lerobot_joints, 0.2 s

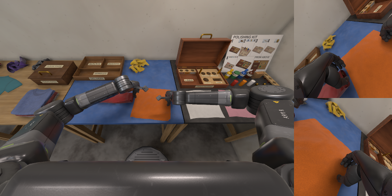R joints 72 41 -107 107 27 -61 90, 461 -151 16, -1 0 -100, 100 0 -1, 33, tips 15 23 124, 21 71 125, 4 71 125, -12 71 121, -27 74 109. L joints 53 31 -69 106 30 -76 56, 482 74 87, -1 0 -100, -98 21 1, 33, tips 15 -23 124, 21 -71 126, 4 -71 125, -13 -71 122, -28 -73 109. Torso joints 363. Base. Head 0 54. Camera 67 0 624, 58 0 -82, 0 -100 0
{"right_j1.pos": 71.9, "right_j2.pos": 41.0, "right_j3.pos": -106.8, "right_j4.pos": 106.5, "right_j5.pos": 26.7, "right_j6.pos": -61.5, "right_j7.pos": 90.3, "right_grip.pos": 35, "right_thumb_x.pos": 15.0, "right_thumb_y.pos": 22.9, "right_thumb_z.pos": 124.5, "right_index_x.pos": 21.0, "right_index_y.pos": 71.1, "right_index_z.pos": 125.4, "right_middle_x.pos": 4.3, "right_middle_y.pos": 71.2, "right_middle_z.pos": 125.2, "right_ring_x.pos": -12.4, "right_ring_y.pos": 71.1, "right_ring_z.pos": 121.2, "right_little_x.pos": -27.4, "right_little_y.pos": 73.5, "right_little_z.pos": 109.4, "left_j1.pos": 52.8, "left_j2.pos": 31.4, "left_j3.pos": -68.6, "left_j4.pos": 105.6, "left_j5.pos": 29.9, "left_j6.pos": -76.2, "left_j7.pos": 55.8, "left_grip.pos": 35, "left_thumb_x.pos": 15.5, "left_thumb_y.pos": -22.9, "left_thumb_z.pos": 124.3, "left_index_x.pos": 21.2, "left_index_y.pos": -70.8, "left_index_z.pos": 125.6, "left_middle_x.pos": 4.0, "left_middle_y.pos": -71.5, "left_middle_z.pos": 125.4, "left_ring_x.pos": -12.7, "left_ring_y.pos": -71.4, "left_ring_z.pos": 122.0, "left_little_x.pos": -27.6, "left_little_y.pos": -73.5, "left_little_z.pos": 109.0, "t1.pos": 362.7, "forward.pos": 0.0, "left.pos": 0.0, "turn_left.pos": 0.0, "pan.pos": 0.0, "tilt.pos": 54.5}

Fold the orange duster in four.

{"right_j1.pos": 71.7, "right_j2.pos": 41.7, "right_j3.pos": -106.9, "right_j4.pos": 106.1, "right_j5.pos": 26.7, "right_j6.pos": -60.5, "right_j7.pos": 89.7, "right_grip.pos": 35, "right_thumb_x.pos": 15.0, "right_thumb_y.pos": 23.0, "right_thumb_z.pos": 124.5, "right_index_x.pos": 21.0, "right_index_y.pos": 71.6, "right_index_z.pos": 125.3, "right_middle_x.pos": 4.5, "right_middle_y.pos": 71.6, "right_middle_z.pos": 125.4, "right_ring_x.pos": -12.3, "right_ring_y.pos": 71.1, "right_ring_z.pos": 121.1, "right_little_x.pos": -27.0, "right_little_y.pos": 73.1, "right_little_z.pos": 108.9, "left_j1.pos": 52.8, "left_j2.pos": 31.4, "left_j3.pos": -68.6, "left_j4.pos": 105.6, "left_j5.pos": 29.9, "left_j6.pos": -76.2, "left_j7.pos": 55.7, "left_grip.pos": 35, "left_thumb_x.pos": 15.4, "left_thumb_y.pos": -22.5, "left_thumb_z.pos": 124.4, "left_index_x.pos": 21.7, "left_index_y.pos": -70.8, "left_index_z.pos": 125.3, "left_middle_x.pos": 4.0, "left_middle_y.pos": -72.0, "left_middle_z.pos": 125.2, "left_ring_x.pos": -12.3, "left_ring_y.pos": -70.7, "left_ring_z.pos": 121.9, "left_little_x.pos": -27.8, "left_little_y.pos": -73.6, "left_little_z.pos": 109.3, "t1.pos": 362.6, "forward.pos": 0.0, "left.pos": 0.0, "turn_left.pos": 0.0, "pan.pos": 0.0, "tilt.pos": 54.4}
